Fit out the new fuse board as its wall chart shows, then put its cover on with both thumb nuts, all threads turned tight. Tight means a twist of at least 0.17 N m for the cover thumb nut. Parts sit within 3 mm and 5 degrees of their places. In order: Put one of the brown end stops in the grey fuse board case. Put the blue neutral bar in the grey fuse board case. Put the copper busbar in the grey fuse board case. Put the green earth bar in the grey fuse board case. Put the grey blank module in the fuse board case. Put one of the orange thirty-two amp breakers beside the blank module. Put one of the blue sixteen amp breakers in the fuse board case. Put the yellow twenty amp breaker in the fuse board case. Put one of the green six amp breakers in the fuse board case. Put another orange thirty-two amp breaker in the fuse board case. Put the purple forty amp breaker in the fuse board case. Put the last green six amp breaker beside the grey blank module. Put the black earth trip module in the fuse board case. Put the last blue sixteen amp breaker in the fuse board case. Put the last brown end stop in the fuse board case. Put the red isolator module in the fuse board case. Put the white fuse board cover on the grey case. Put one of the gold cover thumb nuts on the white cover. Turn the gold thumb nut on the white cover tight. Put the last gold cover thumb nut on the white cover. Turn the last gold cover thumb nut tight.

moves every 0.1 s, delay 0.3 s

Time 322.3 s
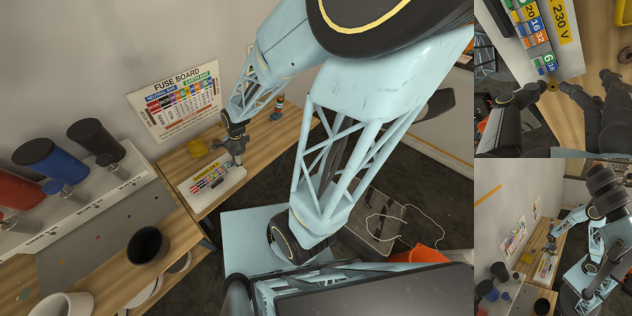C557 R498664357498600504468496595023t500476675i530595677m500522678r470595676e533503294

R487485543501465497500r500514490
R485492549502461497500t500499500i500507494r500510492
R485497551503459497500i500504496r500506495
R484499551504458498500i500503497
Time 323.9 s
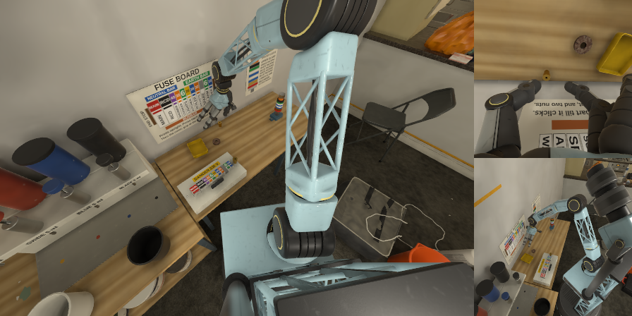C556 R475658428484598510429496430045t500465676i530624657m500533678r470625657e538523339

R499512500
R500506499
hold
hold
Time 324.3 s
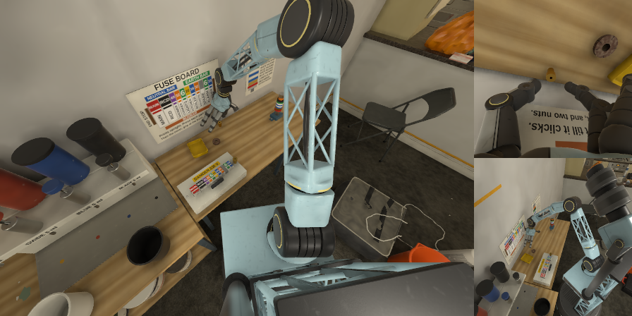C556 R473669434481598509442496419045t500465676i530624657m500533678r470625657e541533352

hold
R499508502500499500500t500503500m500498500
R498515505500498500500t500505500m500496500
R498519505
R499516503t500505500m500496500
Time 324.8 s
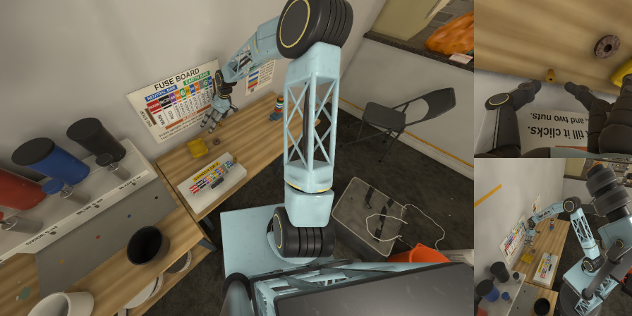C556 R473670434480598509442496419045t500465676i530624657m500533678r470625657e540533353

R500510500t500505500m500496500
R500505500t500505500m500496500
R500501500t500505500m500496500
Rt500505500m500496500
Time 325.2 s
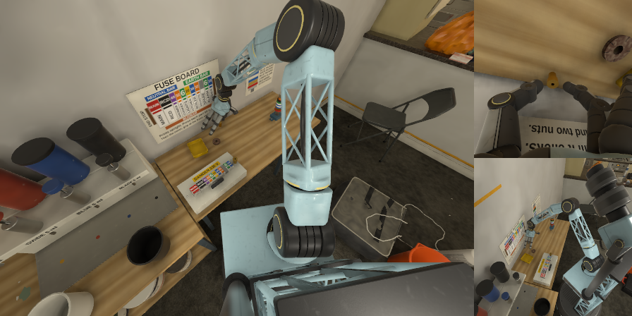C556 R472677436480598509443496418036t500470676i530624657m500529678r470625657e540537357

Rt500504500m500496500
Rt500504500m500496500
Rt500499500m500496500
Rt500501500m500498500
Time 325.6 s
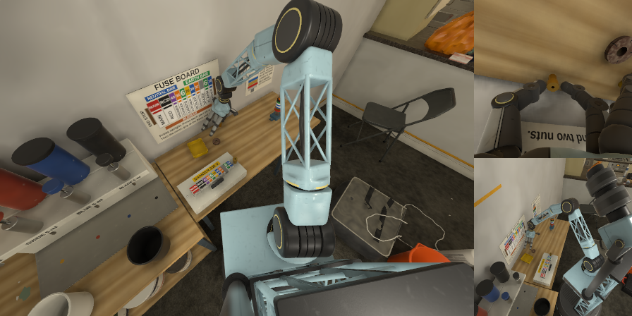C556 R472678436480598509443496418026t500475676i530624657m500524678r470625657e539538357

Rt500505498i500497503m500493497r500496503
Rt500510497i500493506m500489496r500493506
R500499500t500510496m500487495r500492506
R500493500t500510497i500492506r500492506
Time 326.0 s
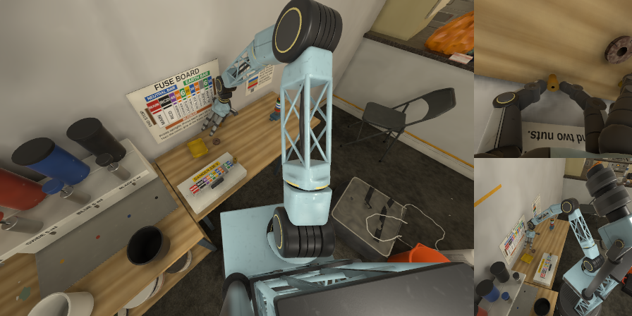C556 R472678436480598509443496418023t500476676i530624657m500522678r470625657e539538357

R500483499500499500500i500492506r500492506
R499469495500497500500i500492506m500487496r500492505
R497458488500494500500i500492505r500492505
R494457473500488500500i500492505r500492505
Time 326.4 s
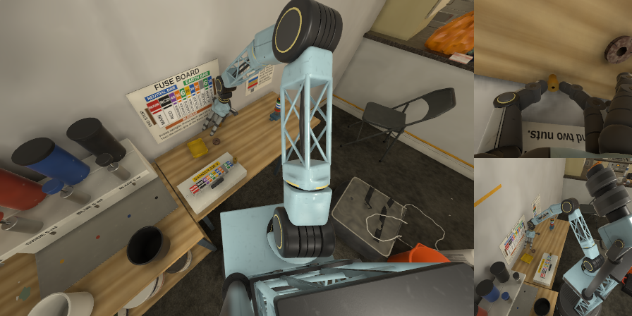C557 R472678435480598509443496418020t500478675i530617663m500521677r470616663e540538357

R491465458500482500500i500492505r500492505
R488478446499476500500i500492505m500486495r500492505
R486488441499473500500i500494503r500491504
R485495439499472500500
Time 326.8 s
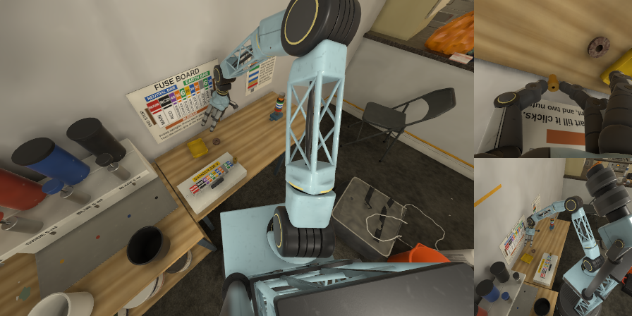C556 R471663430480598507451496413020t500478675i530607670m500521678r470607670e543530349

R485498438499472500500
R485500438499472500500i500497501r500498501e502490486
R486500438499472500500
R485500437498472500500i500496501
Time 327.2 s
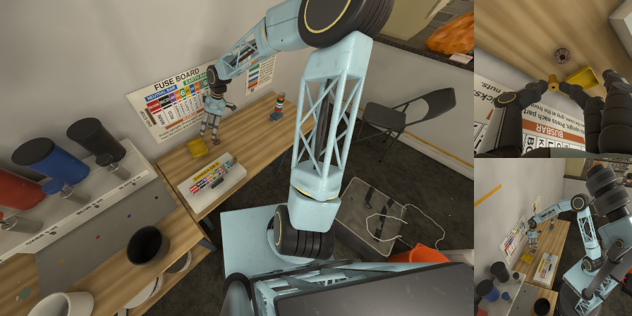C557 R466656407479598500485497401020t500478675i530599675m500521678r470596675e547522339

R485500438498472500500
R485500439499472500500
R485500438499472500500
R485500437498472500500e501502503
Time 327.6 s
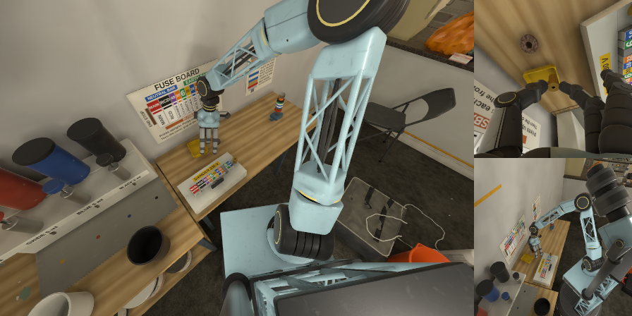C556 R460656381481598492525496403020t500478675i530596676m500521678r470595676e548518334

R485500438498472500500e509512519
R485500439499472500500e511520530
R485499439499472500500e505522533
R485500439499473500500e494521529
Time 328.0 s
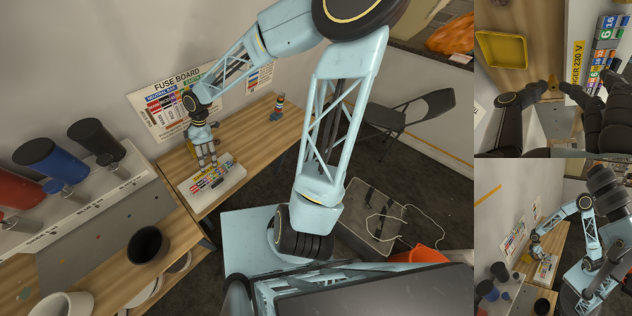C556 R454656355486598484561496421020t500478675i530594676m500521678r470594676e547517331

R485501441499474500500e484517524
R486502445499476500500e480521527
R488503452499478500500e477520524
R492506467498485500500e480514515
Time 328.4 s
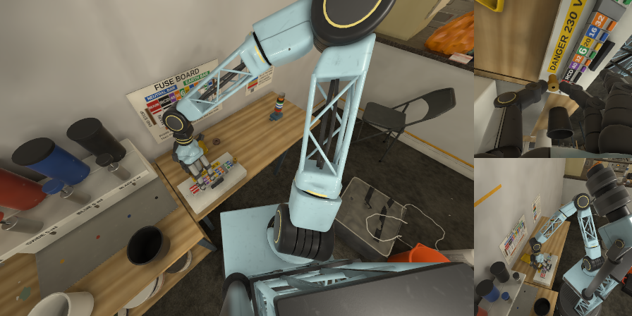C556 R448657329494598480587495451020t500478675i530594676m500521678r470594676e548524342

R496506482499492500500e486507507
R498504492499497500500e493504504
R499502497e498503502
Re500502501
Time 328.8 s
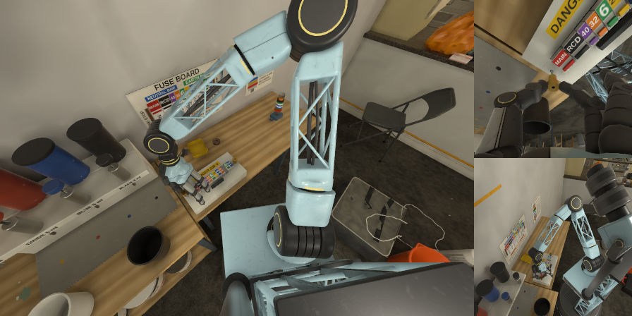C557 R444658310501598479598494479020t500478675i530594676m500521678r470594676e539531350

hold
hold
hold
R501501504
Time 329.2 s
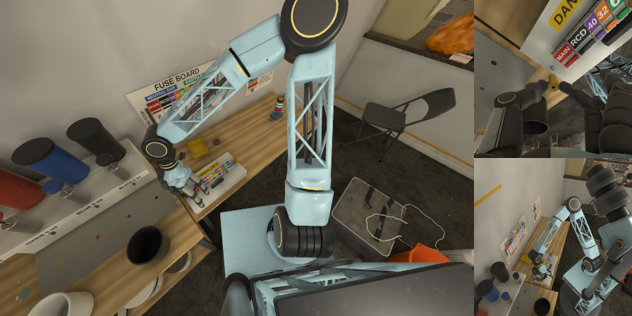C556 R443659308502598478598494482020t500478675i530594676m500521678r470594676e537532351

R502502508
R502503509
R502503507
R501503504
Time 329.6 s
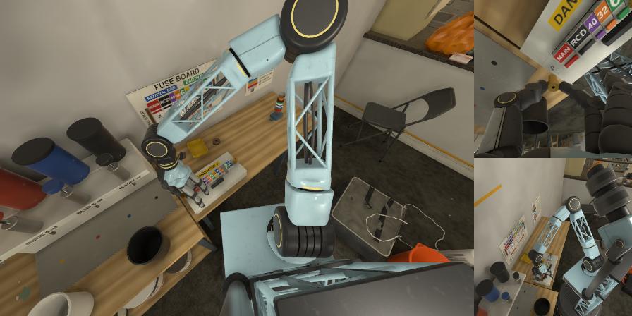C556 R443660308502598478598494482020t500478675i530594676m500521678r470594676e537532351

R501502502
R500501501
hold
R500500500
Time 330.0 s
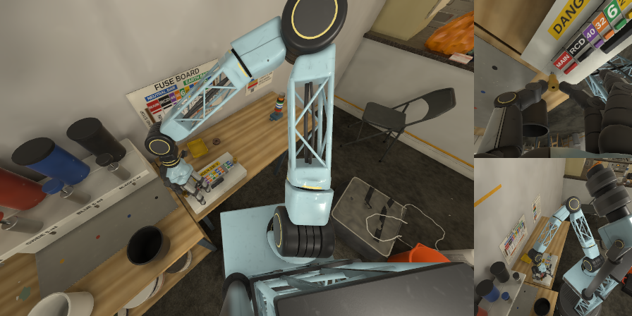C556 R444661311502598478598494482020t500478675i530594676m500521678r470594676e538533352

hold
hold
R500499500500499499500
hold
R500500500500500500500
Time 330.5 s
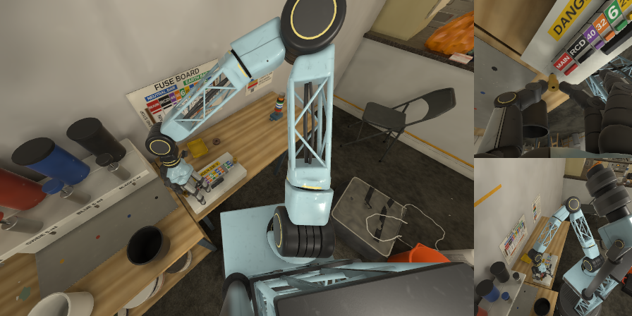C556 R444661311502598478598494482020t500478675i530594676m500521678r470594676e538533353

hold
hold
hold
R500501500
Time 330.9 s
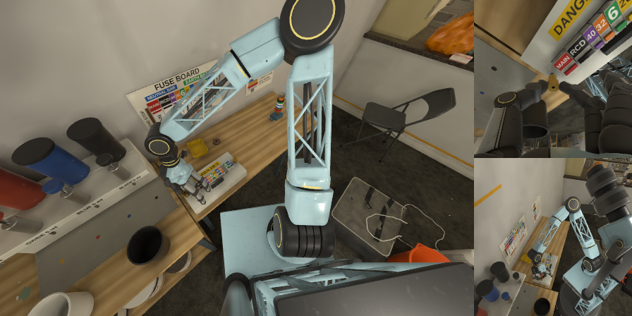C556 R444661311502598478598494482020t500478675i530594676m500521678r470594676e538534353

R500501500
R500502500
R500502500
R500502500
R500503500
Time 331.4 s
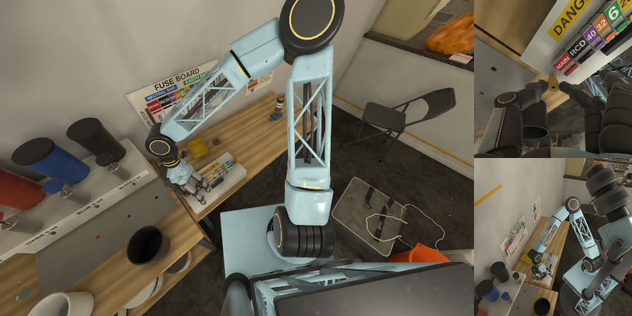C556 R444662311502598478598494482020t500478675i530594676m500521678r470594676e538534353

R500503499
hold
R500500500
hold
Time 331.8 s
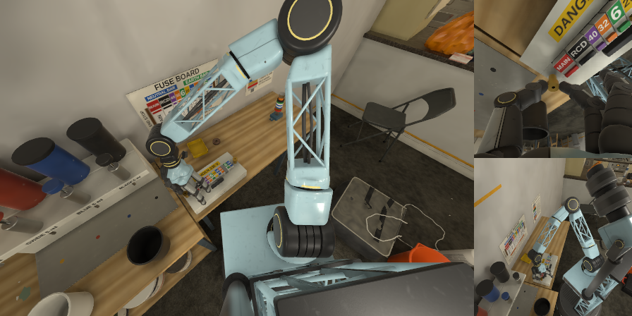C556 R444663311502598478598494482020t500478675i530594676m500521678r470594676e537534353

hold
hold
R501502500500505500500
R501503500500513500500
R502502500500529500500
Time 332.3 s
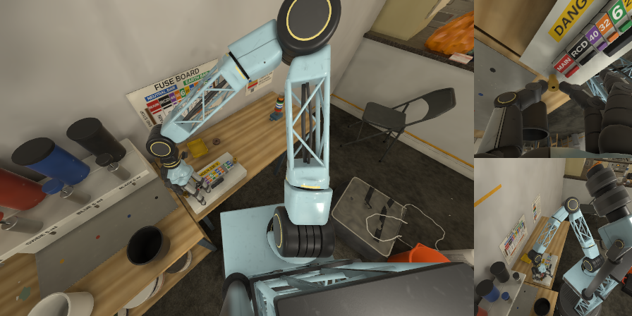C556 R444663311502598478598494482020t500478675i530594676m500521678r470594676e537534353

R502501500501542500500
R502501499501548499500
R502501498502547499500e493461443
R501500499502546498500
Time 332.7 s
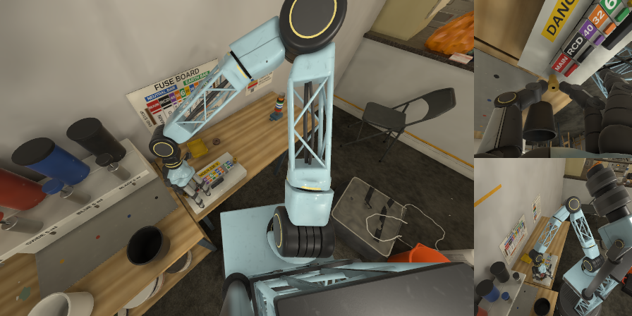C557 R444664311498598478593494463019t500479675i530594676m500521677r470594676e538530349

R501500498503545498500
R500500499503542497500
R499500499502538496500
R499500499502536496500
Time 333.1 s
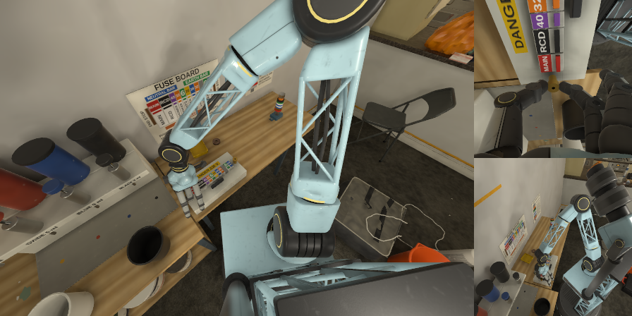C556 R445664311487598486549494413019t500479675i530594676m500521677r470594676e536515328

R499500499501535496500
R499499499501535495500
R498499500500536494500
R498499501499539493500
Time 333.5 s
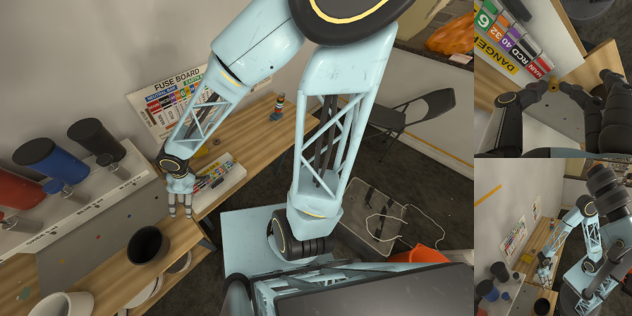C557 R445664310487599496494495400019t500479675i530594676m500521677r470594676e529508308

R498499501498543492500
R498499501497546493500
R499499501498547496500
R500499501500547499500
